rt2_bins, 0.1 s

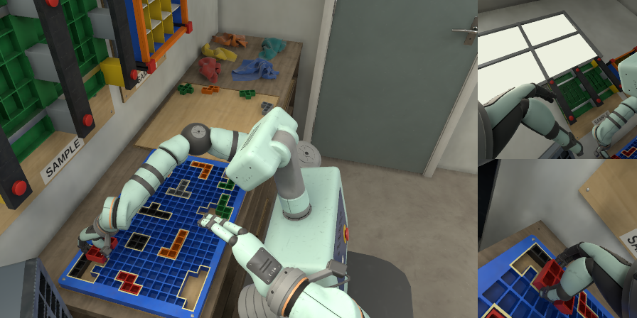R 618 113 81, -1 1 -100, 100 -1 -1, 45, tips 13 9 105, 17 66 105, 3 67 105. L 197 267 474, 65 -49 -58, -63 7 -77, 81, tips 13 10 103, 18 -89 104, 3 -90 105. Base. Camera 92 614 954, 19 -74 -65, -97 -26 2

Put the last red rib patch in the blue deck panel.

0 128 128 128 128 128 128 158 128 128 128 128 128 128 128 128 128 128 128 128 128 128 128 0 128 128 128 128 128 128 128 128 128 131 141 128
